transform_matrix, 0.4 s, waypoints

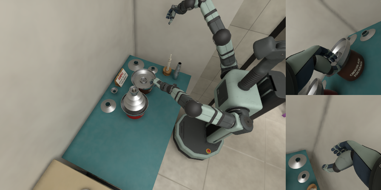R 535 -420 500, 35 10 -93, 27 -96 0, 52, tips 13 7 105, 18 72 106, 3 72 105, -10 72 102. L 570 -120 139, 37 -24 -90, -68 59 -44, 23, tips 13 -22 105, 17 -57 105, 4 -57 105, -11 -57 102. Base. Camera 578 577 1135, 6 -50 -86, -99 -15 2
right matrix: 0.895 0.275 0.351 0.535 0.254 -0.962 0.105 -0.420 0.366 -0.005 -0.930 0.500; gripper: 0.052; thumb: 0.013 0.007 0.105; index: 0.018 0.072 0.106; middle: 0.003 0.072 0.105; ring: -0.010 0.072 0.102
left matrix: -0.634 -0.682 0.365 0.570 -0.772 0.587 -0.244 -0.120 -0.048 -0.436 -0.898 0.139; gripper: 0.023; thumb: 0.013 -0.022 0.105; index: 0.017 -0.057 0.105; middle: 0.004 -0.057 0.105; ring: -0.011 -0.057 0.102
base: 0.000 0.000 0.000

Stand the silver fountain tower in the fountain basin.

right matrix: 0.895 0.274 0.351 0.535 0.254 -0.962 0.104 -0.420 0.366 -0.004 -0.930 0.501; thumb: 0.013 0.007 0.104; middle: 0.003 0.071 0.105
left matrix: -0.626 -0.688 0.368 0.553 -0.778 0.580 -0.240 -0.082 -0.049 -0.437 -0.898 0.216; gripper: 0.049; thumb: 0.013 -0.007 0.105; index: 0.017 -0.072 0.105; middle: 0.003 -0.072 0.105; ring: -0.011 -0.072 0.102
